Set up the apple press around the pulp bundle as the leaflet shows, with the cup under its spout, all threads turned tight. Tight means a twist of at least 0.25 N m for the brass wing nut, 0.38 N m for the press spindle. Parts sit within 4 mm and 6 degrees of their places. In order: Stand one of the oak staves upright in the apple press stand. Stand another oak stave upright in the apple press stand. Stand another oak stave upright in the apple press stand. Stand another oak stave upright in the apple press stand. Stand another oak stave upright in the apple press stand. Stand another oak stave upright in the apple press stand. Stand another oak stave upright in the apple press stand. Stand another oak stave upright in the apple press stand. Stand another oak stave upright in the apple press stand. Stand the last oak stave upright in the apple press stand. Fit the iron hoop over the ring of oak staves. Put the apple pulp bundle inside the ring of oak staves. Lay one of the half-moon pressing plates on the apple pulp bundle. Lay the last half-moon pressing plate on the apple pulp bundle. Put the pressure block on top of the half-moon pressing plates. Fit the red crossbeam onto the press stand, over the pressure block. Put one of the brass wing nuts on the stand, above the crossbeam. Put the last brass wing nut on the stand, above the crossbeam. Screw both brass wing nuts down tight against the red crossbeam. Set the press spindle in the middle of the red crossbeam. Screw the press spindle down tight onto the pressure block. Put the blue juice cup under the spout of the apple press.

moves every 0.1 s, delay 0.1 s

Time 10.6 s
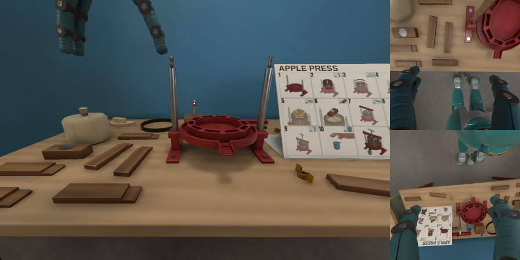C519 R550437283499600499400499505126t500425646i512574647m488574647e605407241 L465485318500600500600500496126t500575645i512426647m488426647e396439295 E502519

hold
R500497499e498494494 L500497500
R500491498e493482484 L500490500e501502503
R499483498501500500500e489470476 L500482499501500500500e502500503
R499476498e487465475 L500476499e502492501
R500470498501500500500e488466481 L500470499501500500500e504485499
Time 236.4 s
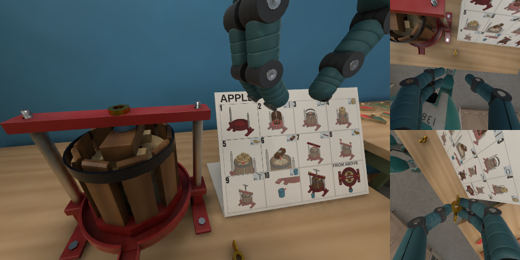C528 R589504302499600499528501596009t500487644i512514646m488512646e630445239 L518504282500600499598501522038t500528646i512473647m488473647e446458291 E500528

L501532500
L502546500500501500500
L502555500
L502558500
L502558499
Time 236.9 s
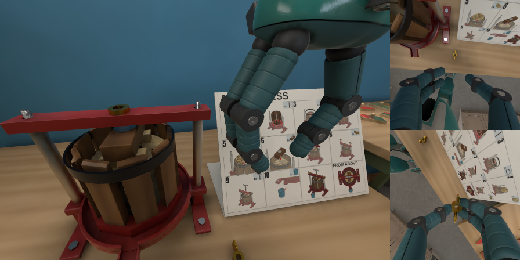C528 R589504302499600499528501596009t500487644i512514646m488512646e629445239 L519523283499600499598501521038t500528646i512473647m488473647e446468291 E500528

L501558500500501500500
L501558500
L502558500
L502556500501501499500
L501544500
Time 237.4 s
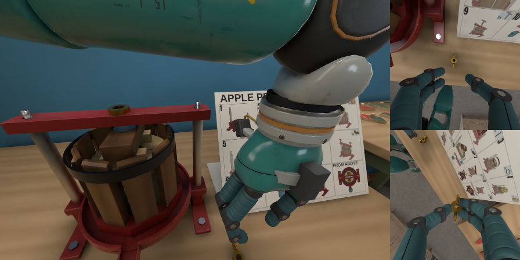C528 R589504302499600499528501596009t500487644i512514646m488512646e630445239 L520555282499600499598502520038t500528646i512473647m488473647e448486289 E500528

L501528500
L501513500
L500504499
hold
hold
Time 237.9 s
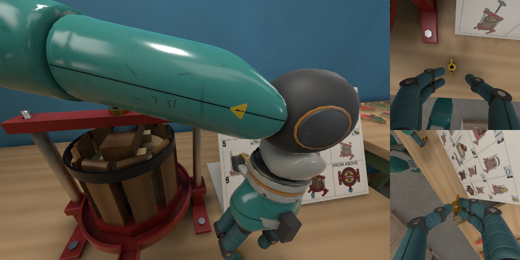C528 R589504302499600500528501596009t500487644i512514646m488512646e629445239 L520569282499600499598501519038t500528646i512473647m488473647e449494286 E500528

L498510501
L496519501500499500500
L497523501
L498522501
L499518500
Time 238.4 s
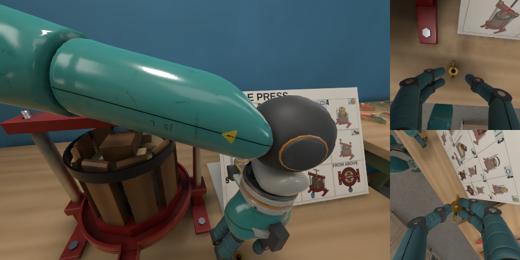C528 R589504302499600499528501596009t500487644i512514646m488512646e630445239 L519576283499600499598501520038t500528646i512473647m488473647e449497285 E500528

L500511500
L500505500
L500502500
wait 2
Lt500491500i500509500m500508500
Lt500488500i500512500m500512500
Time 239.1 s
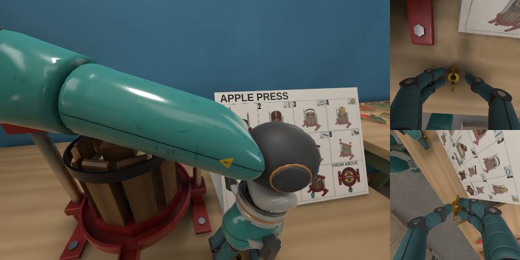C528 R589504302499600500528501596009t500487644i512514646m488512646e630445239 L519582283499600499598501520038t500528646i512473647m488473647e449500284 E500528

Lt500487500i500512500m500512500
L499501500t500494498i500505499m500504499
Lt500482492i500514495m500514495
Lt500472485i500522490m500521490
R491500501500499500500 L500496500t500471484i500525489m500523490
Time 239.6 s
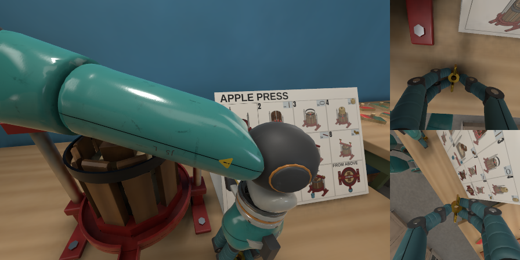C528 R589504302499600499528501596009t500487644i512514646m488512646e629445239 L519582283499600499598501520012t500514644i512485646m488486646e449500284 E500528

R475502503500497500500 L500488500i500524488m500522489
R458504505500494500500 L494476499500498500500t500478489i500520492m500519492
R443505506500492500500 L484463496500495500500t500482491i500516493m500516493
R435505507500491500500e473502543 L475454493500492500500
R435505507500490500500e467501544 L469450491500490500500t500480490i500518492m500517492
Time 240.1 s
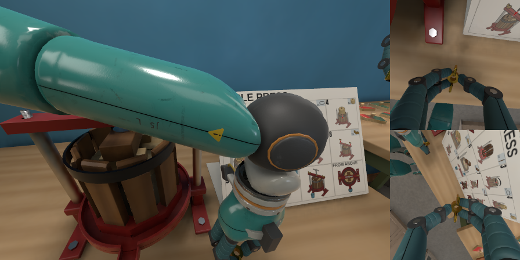C528 R571505304499600499520501598009t500487644i512514646m488512646e624446251 L516572282499600500597501524009t500513644i512486646m488486646e444495286 E500528

R436505507500490500500e464502542 L465449491500490500500t500477488i500520491m500520491
R437506507500491500500t500518491i500483492m500486494e459504541 L463450492499490501500t500475486i500523489m500522490
R436505507500491501500e455504538 L460450494499489501500t500473485m500523489
R436505507500491501500e452503534 L458452496499489501500
R436506507501491500500 L456455498499489501500
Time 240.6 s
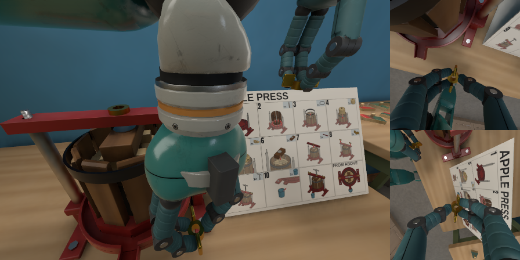C528 R536508308500600499502501600009t500487644i512513646m488512646e602447274 L496544278500600500591500542009t500512644i512487646m488487646e424480289 E500528

R435505507501490500500 L455458501500489501500
R443505506500492501500t500521489i500480491m500484493 L453461503500489501500
R460504504500494501500t500524487i500478489m500482491 L451462505499489500500
R479502502t500525486i500477489m500481491 L453466509499489500500
R492500501 L454471514499490501500
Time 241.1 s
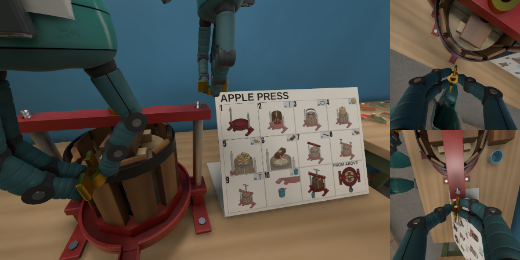C528 R505511311500600499486501599008t500487644i512513646m488512645e576450287 L471521278500600501580500560009t500512644i512487646m488487646e397464280 E500528

Rm500481491 L456477520499490501500
L458483526500489500500t500477488i500522490m500521490
L461490534500489500500t500482491i500517492m500517492
L464497541500489501500t500483492i500517493m500516493
L472501539500491501500t500481491i500518492m500518492
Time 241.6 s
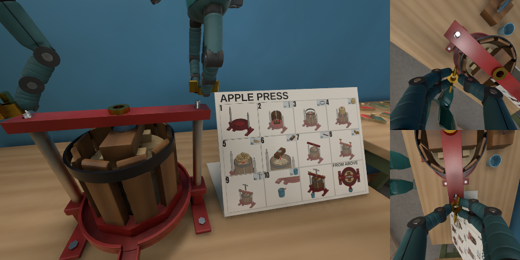C528 R503511312500600499486501599008t500487644i512513646m488512645e574450288 L447509291500600500566500575009t500513644i512487646m488487646e379457263 E500528

L481504530501494501500t500478489i500520491m500520491
L490503519501496501500t500475486i500522489m500522489
Lt500476487i500521490m500521490
L500500501t500479489i500519491m500519491
Lt500483492i500516493m500516493
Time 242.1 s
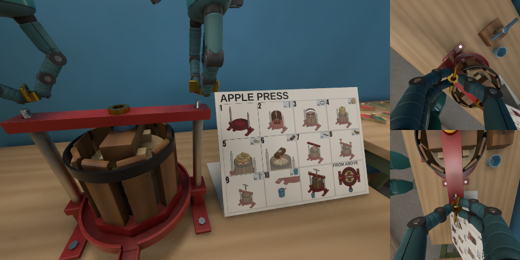C528 R503511312500600499486501599008t500487644i512513646m488512645e574450287 L438510304499600499558501582009t500513644i512487646m488487645e378458262 E500528

hold
hold
L500500500
L501500500
hold
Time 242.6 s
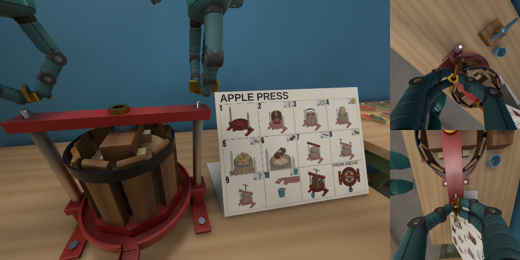C528 R503511312500600499486501599008t500487644i512513646m488512645e574450288 L438510304499600500558501582009t500513644i512487646m488487646e378458262 E500528

hold
hold
R497501499 L498501498
R495502499 L495502496
R494503499 L494502495
R494503499 L495502495
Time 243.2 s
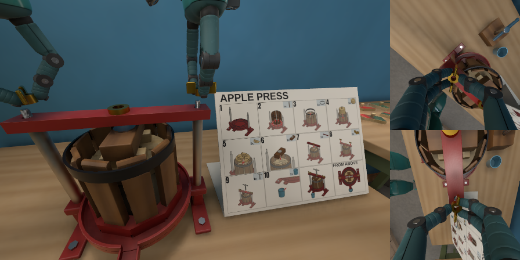C528 R501512311500600499486501599008t500487644i512513646m488512645e573451288 L437511303499600500558501582009t500513644i512487646m488487646e377458261 E500528

R496505500i500476488 L497505497
R499507500 L499507499
R500507500 L500506500
R500504500 L500504500
Lt500481491m500517492
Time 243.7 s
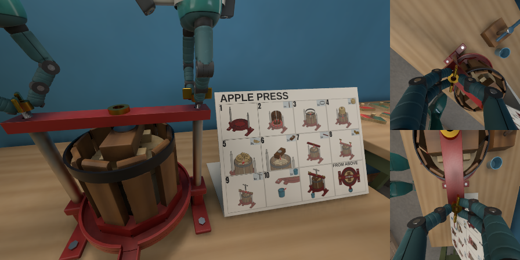C528 R500514311499600499486501599008t500487644i512513645m488512645e571452288 L435513302499600500558501582009t500513644i512487646m488487646e376459260 E500528

Rt500526486i500476488m500480491 Lt500478489i500519491m500519491
Rt500526485 Lt500476487i500521490m500521490
Lt500478489i500519491m500519491
Lt500475486i500522489m500522489
R501500500
R501497500 Li500521490
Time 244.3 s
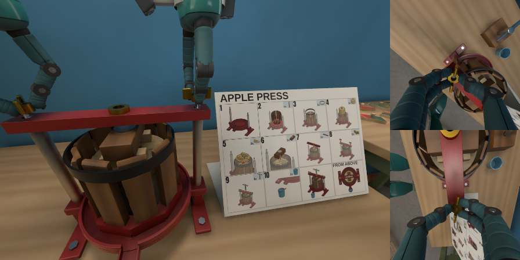C528 R500514311499600499486501599008t500487644i512513645m488512645e571452288 L435514302499600500558501582009t500513644i512487646m488487645e375459260 E500528

R500496500
R500494500
hold
hold
hold
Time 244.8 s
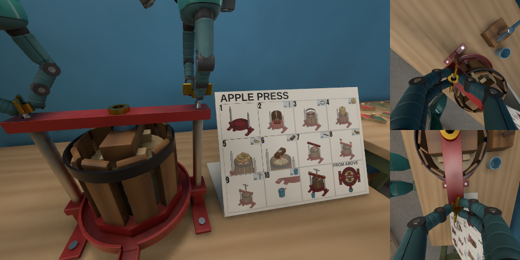C528 R500512311500600499486501599008t500487644i512513645m488512645e572451288 L435514302499600500558501582009t500513644i512487646m488487645e375459260 E500528

R500501500
R500502500
R500504500
R500505500
R500505499
R500504499
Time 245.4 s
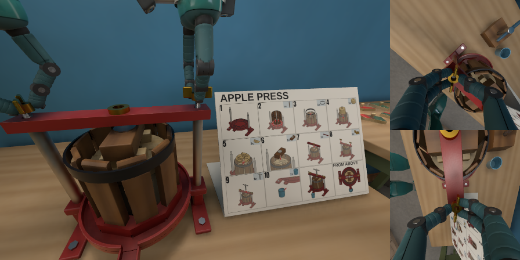C528 R500514311500600499486501599008t500487644i512513645m488512645e571452288 L435514302499600500558501582009t500513644i512487646m488487645e375459260 E500528

hold
Lt500477488i500519491m500520490
R500500499 Lt500475486i500521490m500522489
hold
L501500499
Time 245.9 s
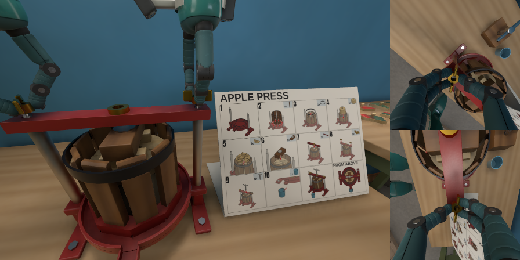C528 R500515311500600499486501599008t500487644i512513645m488512645e572452288 L435514302499600500558501582009t500513644i512487646m488487645e375459260 E500528

R500501499 L501501499
R500502499500502500500 L501502499
R500501499500513500500
R499501499500527500500e498494499 L501501499500503499500e500497499
R499501499500538500500 L501501499500514499500
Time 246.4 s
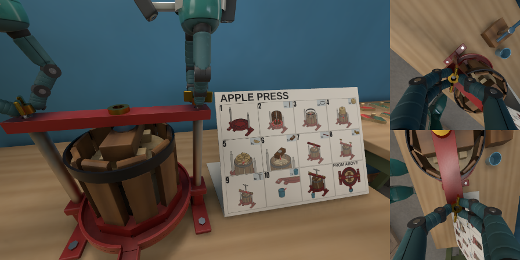C528 R500516312499600499500501600008t500487644i512513645m488512645e572453288 L435514302499600500558501581009t500513644i512487646m488487645e376459260 E500528

R499501499500544500500 L501501498500527500500
R499501500499546500500 L501501498500538500500
R499501500499547500500 L501501498500544500500
R499501500500547500500 L501501498500547500500
R499501500500547500500 L500501497499548500500
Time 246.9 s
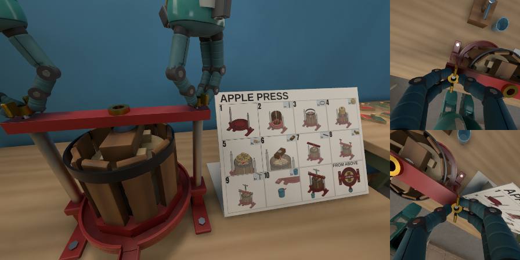C528 R500516312500600500575500567008t500487644i512513645m488512645e571450288 L436514302499600501595501532009t500513644i512487646m488488645e375460259 E500528

R499501500500546500500e497492499 L500501498499547500500
R500501501499545500500 L500502498500547500500e499499498
R500500501499541500500 L499501498500548499500
R500501500500534500500 L499501498500547500500
R500501500500520500500 L499502498500542500500
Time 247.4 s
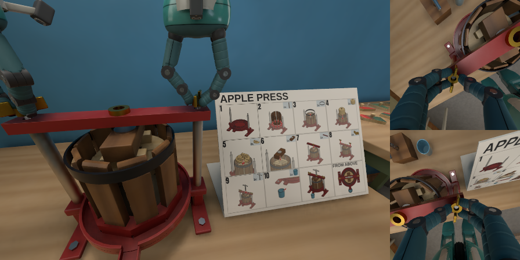C528 R499516312500600499600500491008t500487644i512513645m488512645e569447287 L435515301500600500585500447009t500513644i512487646m488488645e375460259 E500528

L499501498499534500500
L499501499499520500500
hold
hold
hold
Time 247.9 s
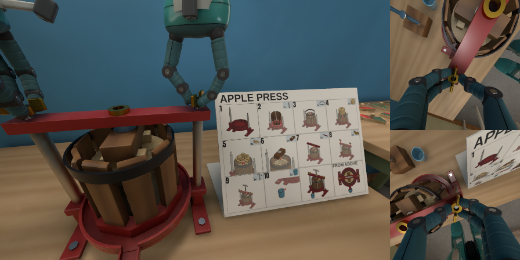C528 R499516312500600499598500479009t500486644i512513645m488512645e569446287 L435515301500600500557500418010t500514645i512487646m488487645e375461259 E500528

Rt500513494i500487495m500490496 Lt500486494i500512495m500512495
Rt500499500i500499500m500499500 Lt500499500i500501500m500501500
Rt500499500i500501500m500501500 Lt500501500i500499500m500499500
Rt500498500i500503500m500503500 Lt500502500i500498500m500498500
Rt500498500i500504500m500504500 Lt500503500i500497500m500497500
Rt500492500i500508500m500509500 Lt500509500i500492500m500492500
Rt500483500i500519500m500517500 Lt500518500i500482500m500480500
Rt500482501i500519501m500518501 L500500500t500518500i500481500m500481501
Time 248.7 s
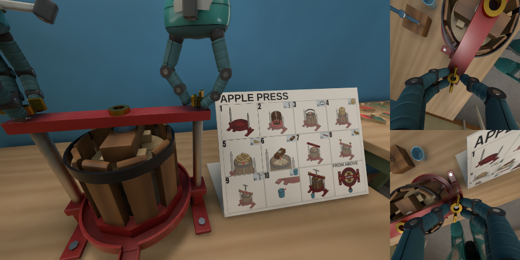C528 R499516312500600499598500480023t500479645i512521646m488519646e569446287 L435515301500600500557500418024t500521645i512480646m488480646e375461259 E500528

Ri500512501 Li500487500m500487501
Lt500506500
Rt500497500i500501500m500503500
hold
R503497499 L499497502
R508493498 L496492507
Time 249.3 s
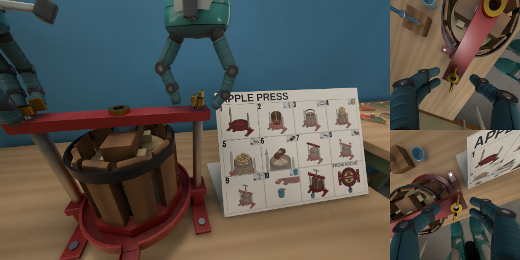C528 R499516312500600499598500480055t500463646i512536647m488535646e569446287 L435515301500600500557500418055t500537645i512464646m488464647e375461259 E500528

R513492503500498500500 L489492508500497500500
R517496511500493500500 L481496504500493500500
R519500513500490500500 L477499503500490500500
R518501510500489500500 L479500506500489500500
R518500504500489500500 L485501510500489500500
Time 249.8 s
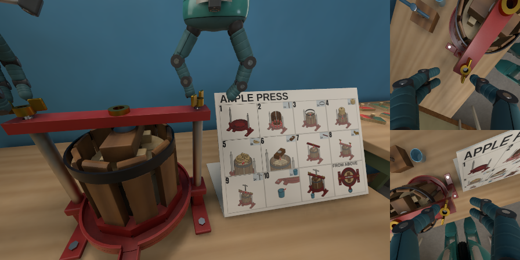C528 R507514315500600500599500489055t500463646i512536647m488536646e575446286 L428512304500600500564500423056t500537645i512464646m488464647e372460255 E500528

R517500497500489500500 L491501515500489500500
R514501491500489500500t500504500 L498501516500489501500t500497500
R508501484499489499500t500506499 L505500515500488501500
R499502480499488499500t500505499 L514500511501488500500t500496500
R491501485500488500500 L518500503501489500500
